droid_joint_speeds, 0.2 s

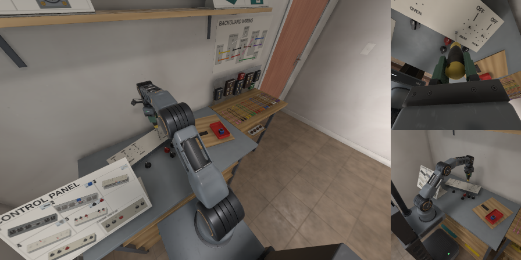R joints 0 46 57 0 77 -55, 647 3 250, 1 1 -100, 82 -57 0, 32. Torso joints 580. Base. Camera 8 123 750, 59 -39 -71, -54 -84 0

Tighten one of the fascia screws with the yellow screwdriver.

[-0.01, 0.00, 0.02, -0.01, -0.01, 0.03, 0.76, 0.000, 0.000, 0.000, 0.00]
